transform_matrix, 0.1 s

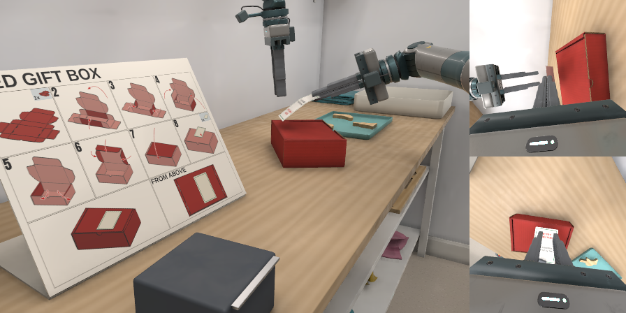R 745 -191 168, -10 -2 -99, 22 -98 0, 27. L 649 -207 157, 93 -5 -37, -37 -8 -93, 0. Base. Camera 671 899 315, 17 -94 -29, -98 -18 0
right matrix: 0.970 0.222 -0.101 0.745 0.221 -0.975 -0.023 -0.191 -0.104 0.000 -0.995 0.168; gripper: 0.027
left matrix: -0.019 -0.370 0.929 0.649 -0.995 -0.082 -0.054 -0.207 0.096 -0.925 -0.367 0.157; gripper: 0.000
base: 0.000 0.000 0.000

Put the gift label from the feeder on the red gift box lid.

right matrix: 0.970 0.222 -0.101 0.745 0.221 -0.975 -0.023 -0.191 -0.103 0.000 -0.995 0.168
left matrix: -0.020 -0.370 0.929 0.643 -0.995 -0.082 -0.054 -0.206 0.096 -0.925 -0.367 0.149
